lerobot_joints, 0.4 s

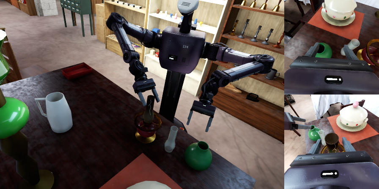R joints -53 138 42 110 -4 -1 112, 606 -44 1048, 58 64 -50, 75 -66 0, 70. L joints 107 59 -113 115 -42 -32 129, 612 211 982, 77 -8 -63, -10 -99 -1, 84. Torso joints 687. Base. Camera 1300 98 1596, -78 -22 -58, -33 94 9
{"right_j1.pos": -52.8, "right_j2.pos": 137.8, "right_j3.pos": 42.0, "right_j4.pos": 109.7, "right_j5.pos": -3.7, "right_j6.pos": -1.3, "right_j7.pos": 111.6, "right_grip.pos": 64, "left_j1.pos": 107.3, "left_j2.pos": 59.0, "left_j3.pos": -113.4, "left_j4.pos": 114.8, "left_j5.pos": -41.6, "left_j6.pos": -32.2, "left_j7.pos": 128.7, "left_grip.pos": 76, "t1.pos": 686.9, "forward.pos": 0.0, "left.pos": 0.0, "turn_left.pos": 0.0}

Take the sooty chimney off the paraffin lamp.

{"right_j1.pos": -53.4, "right_j2.pos": 138.1, "right_j3.pos": 42.0, "right_j4.pos": 109.5, "right_j5.pos": -3.3, "right_j6.pos": -1.6, "right_j7.pos": 111.4, "right_grip.pos": 64, "left_j1.pos": 106.0, "left_j2.pos": 45.3, "left_j3.pos": -109.3, "left_j4.pos": 110.7, "left_j5.pos": -49.5, "left_j6.pos": -27.9, "left_j7.pos": 137.5, "left_grip.pos": 76, "t1.pos": 689.5, "forward.pos": -0.1, "left.pos": -0.1, "turn_left.pos": 0.0}
